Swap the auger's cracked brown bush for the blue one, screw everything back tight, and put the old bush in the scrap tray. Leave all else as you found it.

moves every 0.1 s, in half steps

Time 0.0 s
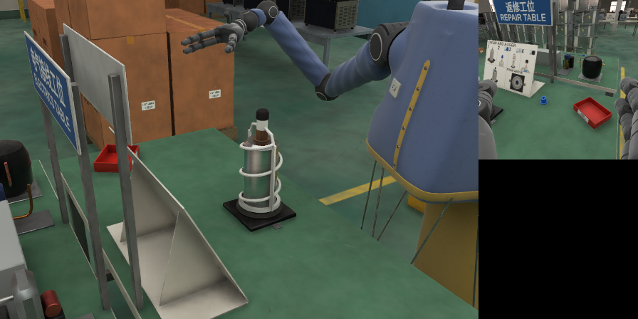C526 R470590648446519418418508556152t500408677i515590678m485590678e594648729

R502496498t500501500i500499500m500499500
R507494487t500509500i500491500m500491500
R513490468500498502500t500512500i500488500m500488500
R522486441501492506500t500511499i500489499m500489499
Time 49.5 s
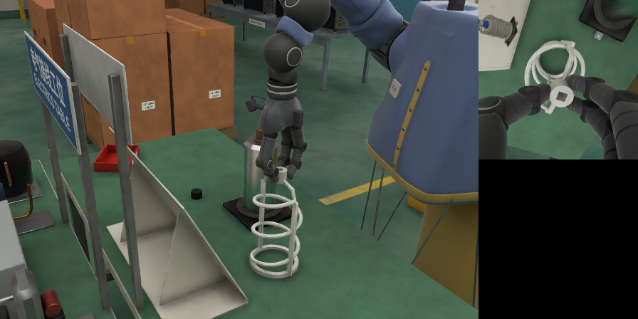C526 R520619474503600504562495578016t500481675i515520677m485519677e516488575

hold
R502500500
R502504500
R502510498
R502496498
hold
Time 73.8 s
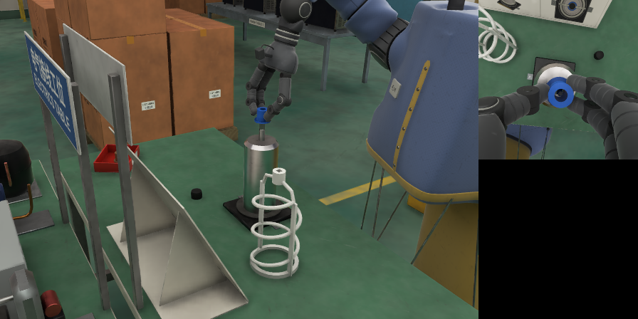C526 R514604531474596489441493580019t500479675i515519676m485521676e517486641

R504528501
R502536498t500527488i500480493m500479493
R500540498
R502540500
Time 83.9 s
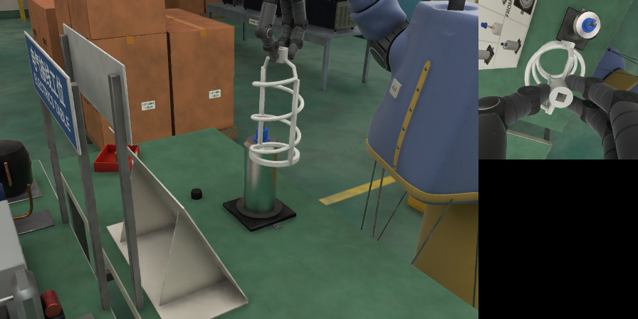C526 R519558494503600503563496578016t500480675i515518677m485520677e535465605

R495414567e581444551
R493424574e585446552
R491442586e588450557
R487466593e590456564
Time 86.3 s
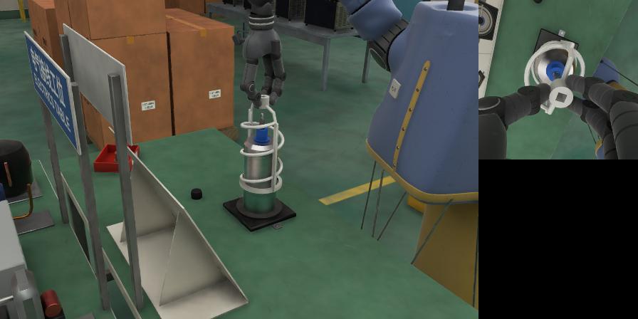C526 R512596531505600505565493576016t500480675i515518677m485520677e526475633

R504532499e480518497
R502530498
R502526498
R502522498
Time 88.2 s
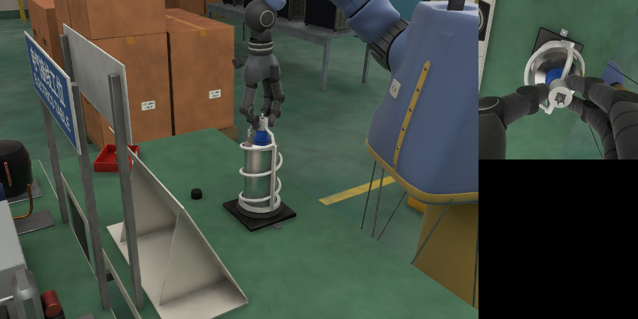C526 R512611531505600504565494576019t500478675i515518677m485521678e518481631

Rt500497500i500504500m500504500
Rt500492500i500510500m500509500
Rt500488501i500512501m500510501
Rt500491501m500508500
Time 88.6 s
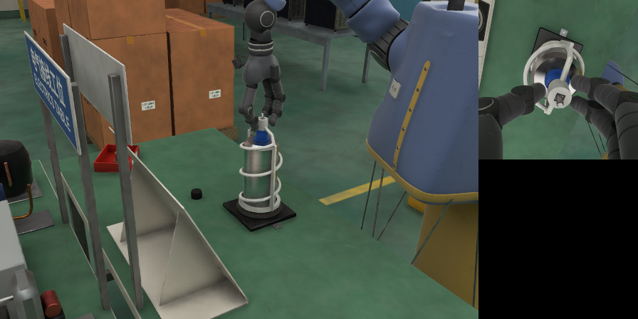C526 R512611531505600504565494576035t500470676i515527677m485529678e518481631

Rt500496501m500504500
R503486497t500498500i500503500m500503500
R503466497t500499500i500502500e517482506
R498446502e528474513
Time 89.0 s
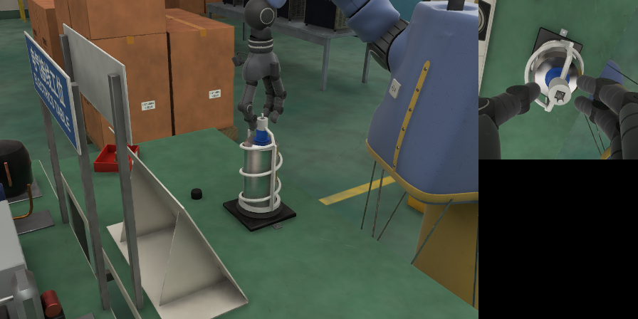C526 R512608531505600504565493576045t500465676i515533678m485533678e520479631

R486436509500498500500e530474521
R465446519500494500500
R442466530500486502500
R426500535500480502500
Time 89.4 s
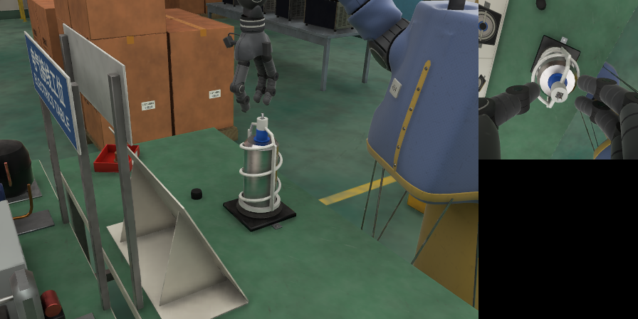C526 R505598535504600504561494579046t500465676i515533678m485534678e525475636

R418532535500474502500
R421560531500472502500e471528500
R430578527502470502500e465534492
R440586521502470502500e460540489
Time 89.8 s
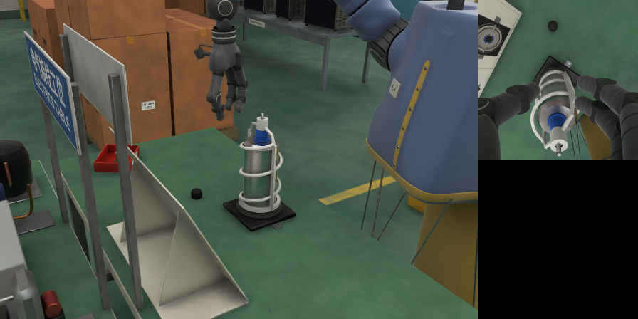C526 R490607541504600504546495588046t500465676i515533678m485534678e520481637

R445594518499470504500e455546490
R447596517499470504500e443564499
R451600518499468504500e435582508
R455602516500470502500
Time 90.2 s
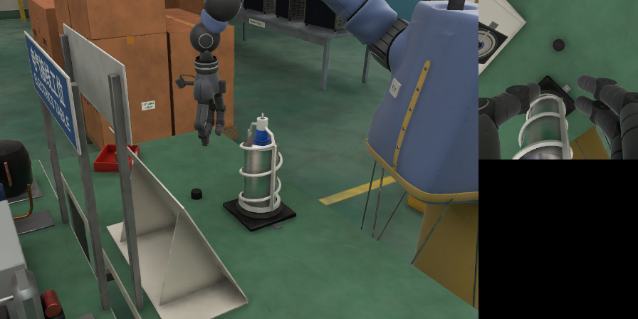C526 R477626545503600505525495597046t500465676i515533678m485534678e509493636

R460602513500470502500
R467602509501472504500e444588502
R474600504501478504500e443598507
R485588505500486502500e449598515
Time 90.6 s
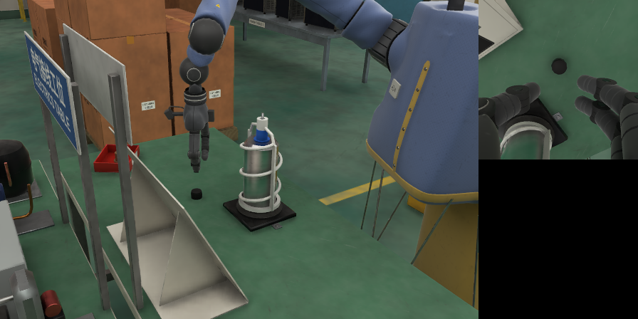C526 R468651549501600505503495600046t500465676i515533678m485534678e498510636

R491564502500494502500e464576514
R500538502e478548507
R505514497
hold
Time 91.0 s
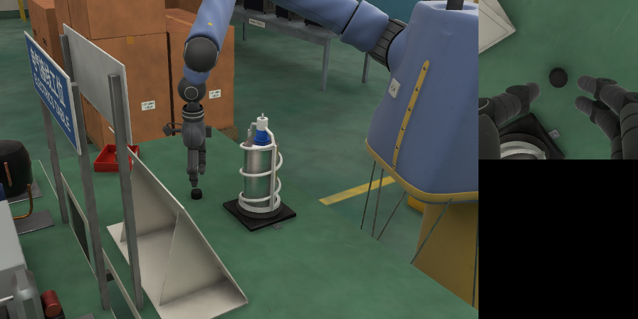C526 R467661549500600505500495600046t500465676i515533678m485534678e493520638

hold
hold
R500516498
R502534498
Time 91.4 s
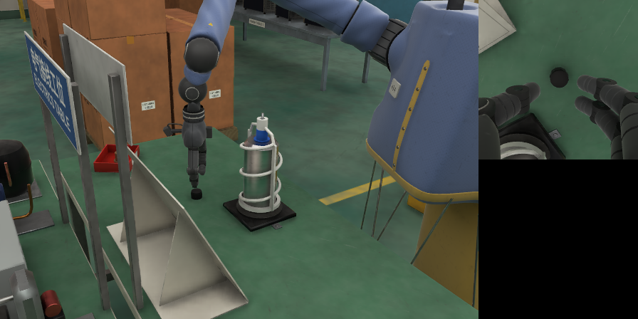C526 R467662549500600505500495600046t500465676i515533678m485534678e493521637

R502548498
R502552498
R502544498
R502530498
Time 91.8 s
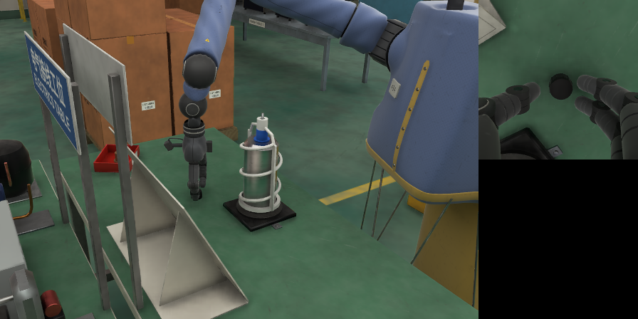C526 R467672549501600505500495600046t500465676i515533678m485534678e489528636

R502512498
hold
hold
Rt500504500i500496500m500496500
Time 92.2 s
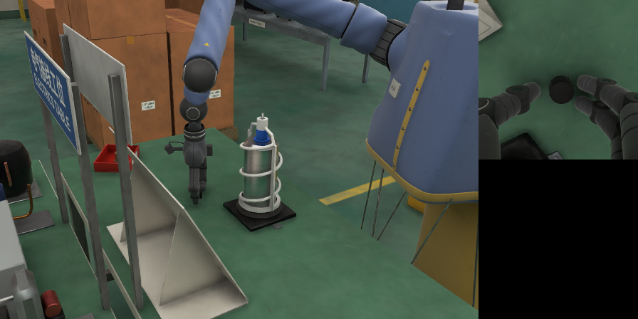C526 R467675549500600505500495600046t500465676i515533678m485534678e489530635

Rt500512500i500489500m500488500
Ri500489500m500488500
Rt500511500i500488500m500488500
R502498498t500507498i500495498m500495498
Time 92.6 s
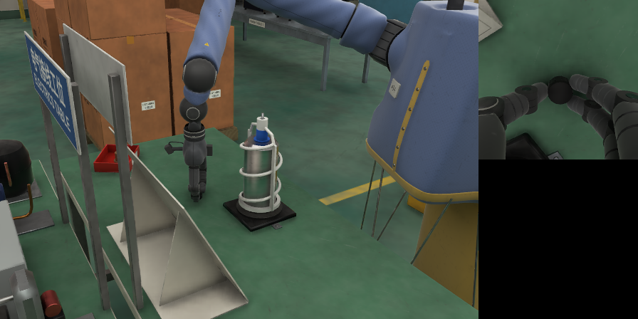C526 R467675549500600505500495600024t500476677i515523678m485522679e489530636

Rt500517493i500488495m500488495
Rt500527487i500480492m500480492
Rt500528486i500478491m500479491
Ri500477491m500478491
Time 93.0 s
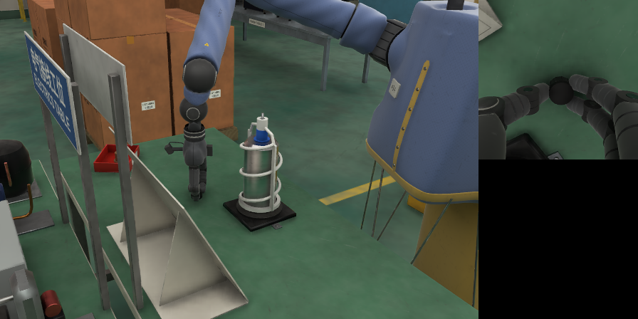C526 R467675549500600505500495600021t500479675i515523677m485522677e489530636

hold
R502498498
Rt500526488
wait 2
R502476498e506486501
R502452498500498502500e513470505
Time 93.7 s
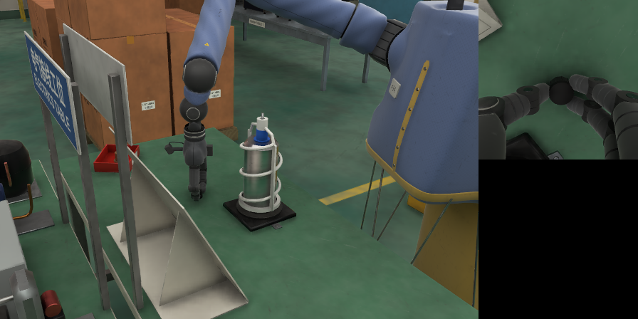C526 R467674549500600504500496600021t500479675i515523677m485521677e489529636

R507422495500490502500e522452511
R512402494500480500500e528440513
R516390491500466498500e535432510
R523388489500456498500e539428509
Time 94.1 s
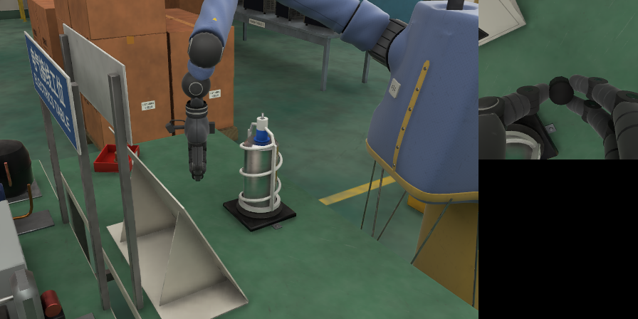C526 R469655548499600504486496599021t500479675i515523677m485521677e496515638

R530388486500448500500e543426508
R533388483500446500500e546426506
R535392481500444498500e547430502
R537392480500444498500e549432503
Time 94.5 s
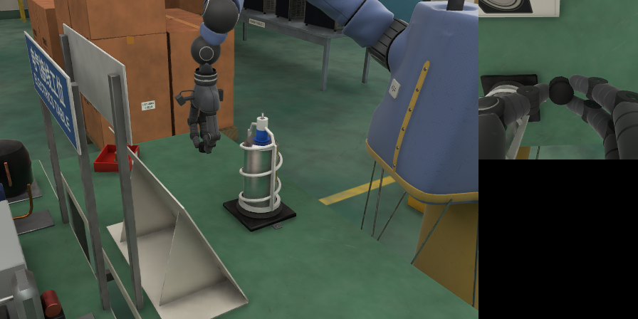C526 R474634545498600503454496589021t500479675i515523677m485521677e506499640

R541394481500446498500e549436503
R546394480500444500500e551436503
R550396479500444500500e553438502
R555400476500446500500e553442500
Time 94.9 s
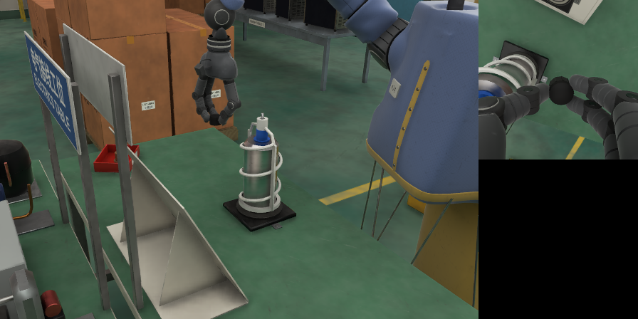C526 R484610541496600501419496558021t500479675i515523677m485521677e518484640

R562406473502446500500e554446498
R570414473502446500500e554450498
R580434471502448500500e546458498
R587458471500454500500e534470495
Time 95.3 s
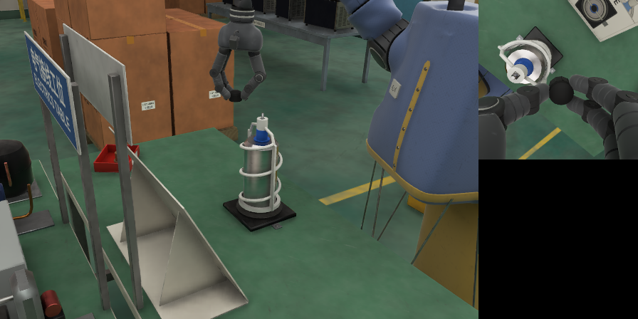C526 R499592536495600501403495522021t500479675i515523677m485521677e530473640

R582492472500466500500e514486491
R573522476500478498500e495500487
R549538484500488498500
R523538491
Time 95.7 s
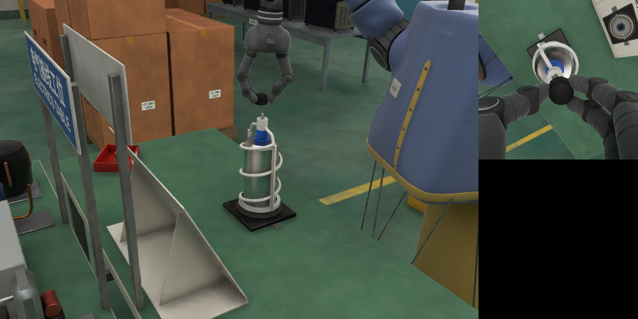C526 R513595532495600500400495503021t500479675i515523677m485521677e531471637

R509524496
R504508499
hold
hold
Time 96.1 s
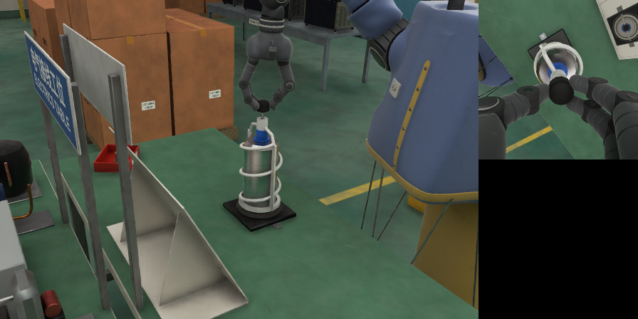C526 R514598531495600500400495503021t500479675i515523677m485521677e529472636

hold
R502504498
R502508500
R502508500
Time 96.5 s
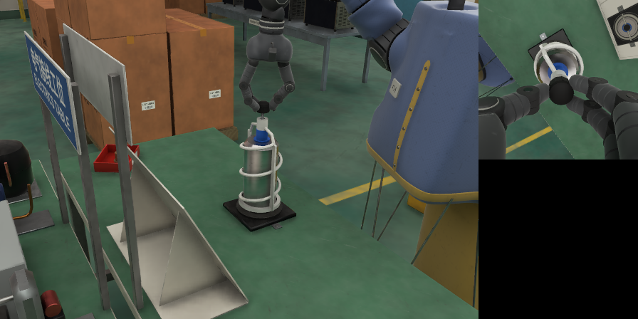C526 R514599532495600500400495503021t500479675i515523677m485521677e528473636

R502508498
R504510499
R502510498
R502510498
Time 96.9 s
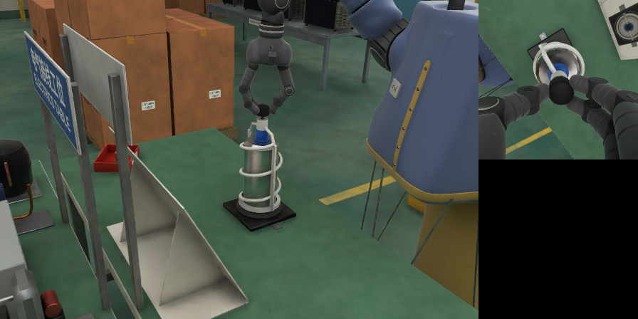C526 R514601532495600500400495503021t500479675i515523677m485521677e527474636

R502508498
R502508498
R504508499
R502496498
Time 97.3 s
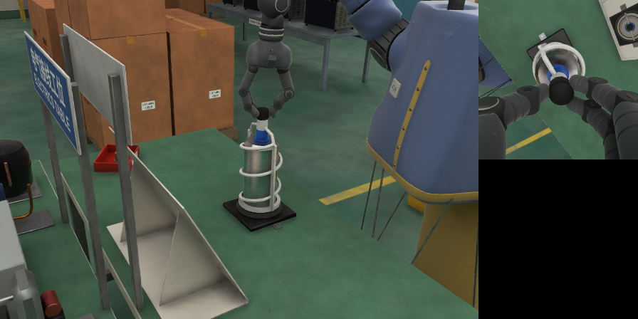C526 R514603531495600500400495503021t500479675i515523677m485521677e526475635

hold
hold
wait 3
R504498501500502500500
R504500501500510500500
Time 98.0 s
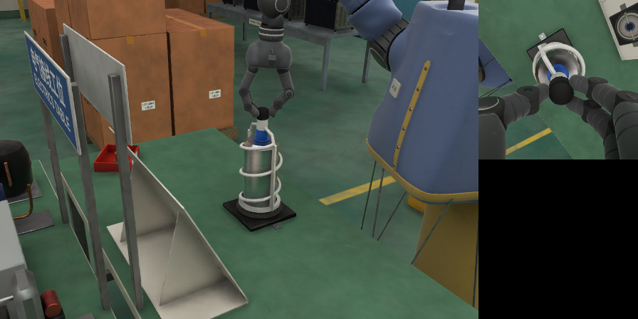C526 R514603531495600500400495505021t500479675i515523677m485521677e526475635

R502500498500530500500
R502500498500552498500
R502500498500574498500e487510493
R502500498500592498500
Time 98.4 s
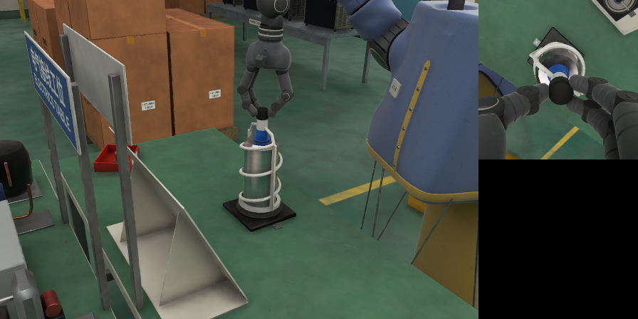C526 R514603531496600502411496546021t500479675i515522677m485521677e524476634

R502500500500600500500e483514494
R502500500500602500500
R502500500500602498500e482518498
R502500502500602498500
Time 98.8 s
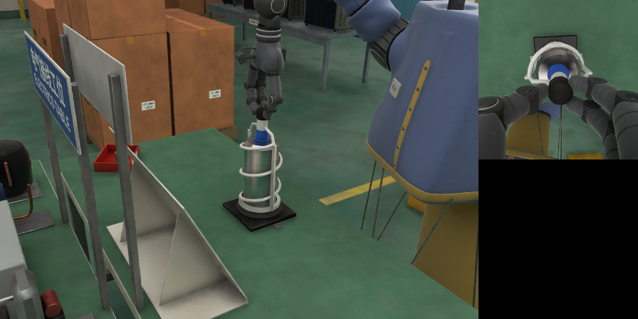C526 R513603531498600504465496594021t500478675i515522677m485520677e521479633

R502500502500602498500
R502500502500602498500e478524507
R503502503500602498500
R503502503502604500500m500481493e481524510
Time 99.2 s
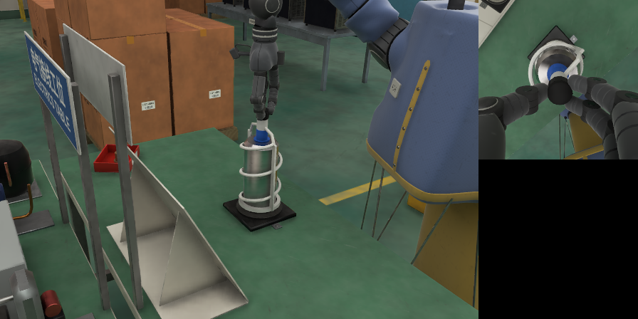C526 R513603531502600503538496592021t500477676i515521677m485520677e517483634

R503500505502604498500
R503502505500600498500e482526516
R503502505500598498500
R505502505500598498500
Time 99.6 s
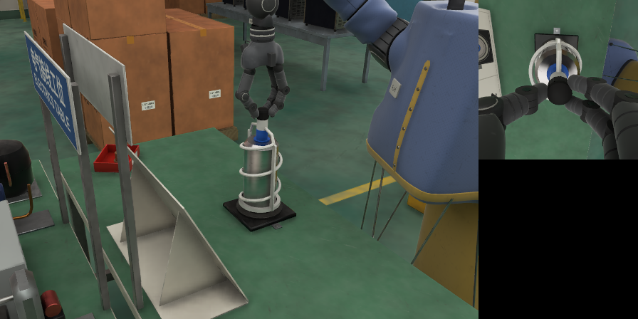C526 R512603531504600501590496543021t500477676i515521677m485519677e514488637

R505502505500598498500e483528519
R505502505502596498500
R507502506502596498500
R507502506500598498500e487524520
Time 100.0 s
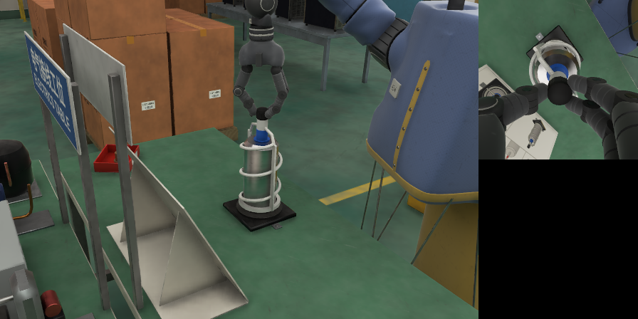C526 R512603531504600499596496474021t500477675i515521677m485520677e511493641

R507502506500598498500e491520521
R509502506500598498500e490522518
R509502504500596498500e488522516
R509502504500596498500e489520512
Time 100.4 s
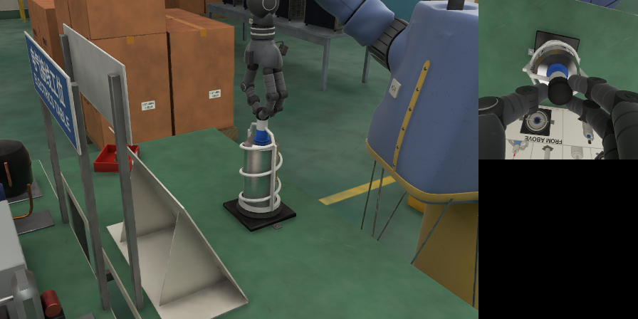C526 R512603532503600496563495423021t500478675i515521677m485520677e509496644

R509502504500598498500e490518510
R510502502500598498500e490516506
R510502502500596498500e491514502
R510502500500598498500e492514500
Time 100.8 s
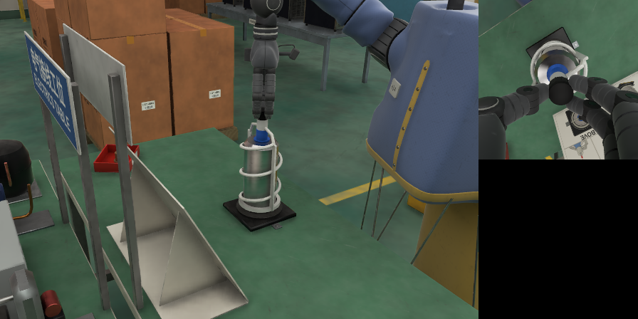C526 R513603532499600495488495401021t500479675i515522677m485521677e508498645

R510502500500598498500i500477491m500479492e492512498
R508502500500598500500e491510494
R509502498500596500500e492508492
R506502499500572498500
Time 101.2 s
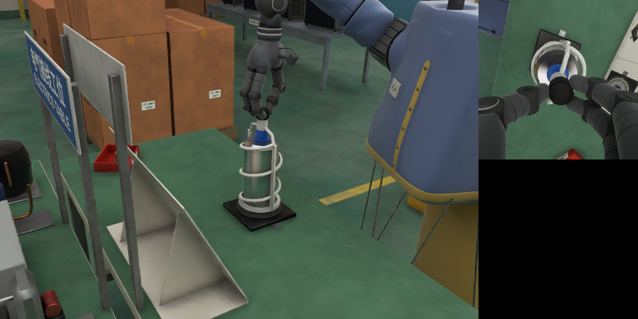C526 R513603532496600496428495431021t500479675i515522677m485521677e507499643

R506502499500534498500
hold
hold
R504500499505496495500t500519493i500483494m500484495e504492493
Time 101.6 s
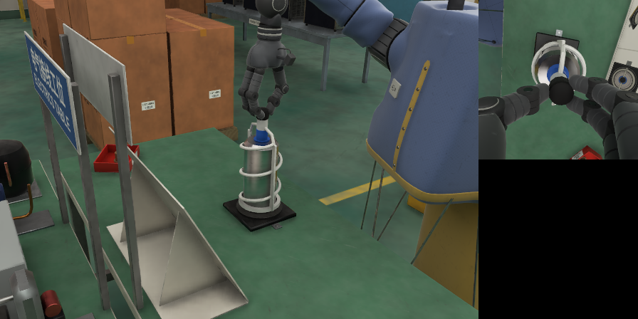C526 R514603532497600497422495437021t500479675i515523677m485521677e507499643

R502498498508494494500t500506498i500495499m500495499e509482486
R504498499505494495500t500499500i500501500m500501500e512478491
R504498499503492497500t500498500i500502500m500502500e513480499
R504498499500490498500t500497500i500503500m500503500
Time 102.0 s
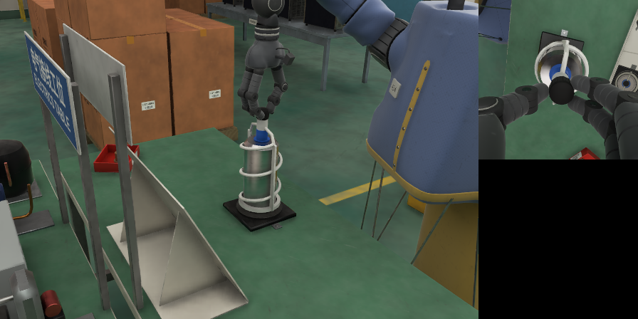C526 R514603532500600500425500433026t500476676i515526678m485524678e510494640

R502500498500482500500t500496500i500503500m500504500
R502500498500452500500t500494500i500505500m500506500e503496503
R502500498500420500500i500505500m500507500
R502496498500406502500t500496500i500502500m500504500e508490502
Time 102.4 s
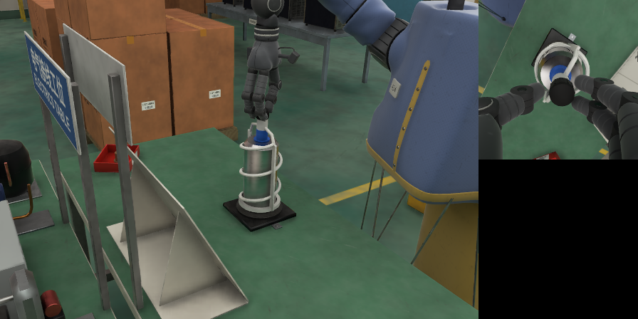C526 R514603532500600500459500409037t500471676i515531678m485530678e511493640

R500496498500402502500m500501500
R500498498502402502500e510488500
R500500498502404500500
R502498498500404500500e510488500
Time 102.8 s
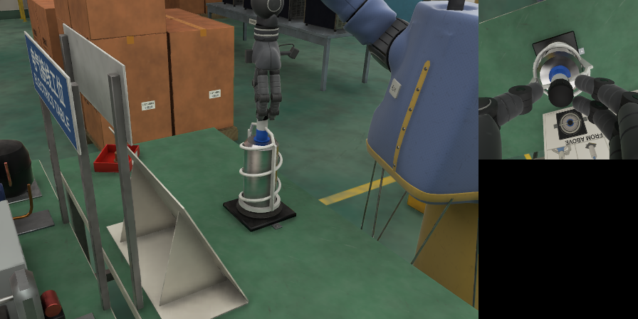C526 R513603532500600500529500404039t500469676i515530678m485530678e513490640

R500496498500402502500
R500496498500402502500
R501498496500402502500e509492498
R501500496500404502500t500500501
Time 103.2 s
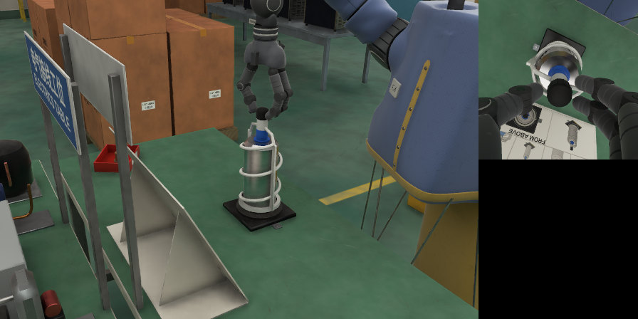C526 R513603532500600500585500447039t500469676i515530678m485530678e515487640

R503498497502404502500e511488496
R503498497502406502500
R503498497500408500500
R502498498500408500500
